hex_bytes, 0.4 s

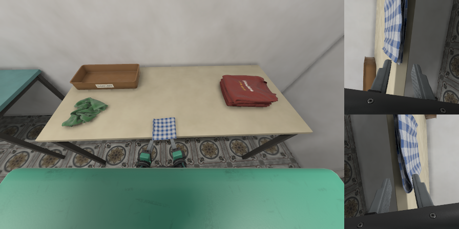R 4 680 260, -26 27 93, -9 -96 26, 34. L -125 682 252, 16 28 95, -6 96 -27, 34. Base. Head 0 55. Camera 1486, 0 82 57, 100 0 0

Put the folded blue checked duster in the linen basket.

82882C8B27CF80480DB007F37F38CF8318067E6B13800800800800800
